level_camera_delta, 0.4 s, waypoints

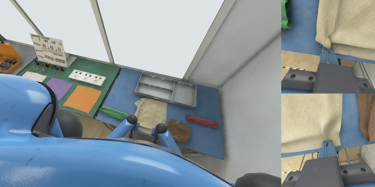R 130 918 151, 0 100 1, 96 0 -29, 3. L -57 918 208, 0 100 0, 96 0 -29, 3. Base. Camera 932, 0 86 51, 100 0 0

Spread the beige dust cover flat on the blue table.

R507501498500500500519 L494500503500499500519 B500500500
